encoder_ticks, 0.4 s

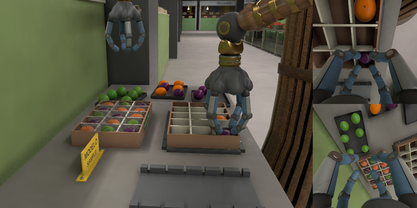R joints 48 78 -111 97 75 -71 -36, 666 -247 1079, 0 0 -100, 0 100 0, 56, tips 0 -38 179, 38 0 179, 0 38 179, -38 0 179. L joints 65 58 -130 106 45 -68 85, 467 247 888, 0 0 -100, -92 -40 0, 40, tips 0 30 179, 30 0 179, 0 -30 178, -30 0 179. Torso joints 638. Camera 891 965 1195, -27 -92 -28, -96 28 0
2591,2937,784,3151,2899,1241,1639,56,0,-38,179,38,0,179,0,38,179,-38,0,179,2788,2710,569,3250,2557,1279,3021,40,0,30,179,30,0,179,0,-30,178,-30,0,179,638

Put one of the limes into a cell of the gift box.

2590,2928,783,3144,2893,1241,1669,55,0,-37,179,37,0,179,0,37,179,-37,0,179,2794,2724,579,3276,2567,1263,3023,42,0,31,179,31,0,179,0,-30,178,-31,0,179,638
